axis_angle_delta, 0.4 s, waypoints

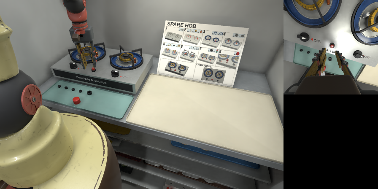R 549 133 945, 0 0 -100, 25 -97 0, 36. Base. Camera -120 -295 1381, 73 17 -66, 22 -98 -1

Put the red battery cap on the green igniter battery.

position: -9.4 1.0 -3.0; rotation: -0.01 0.01 -1.00 10.4; gripper: 4.4
base: 0.0 0.0 0.0
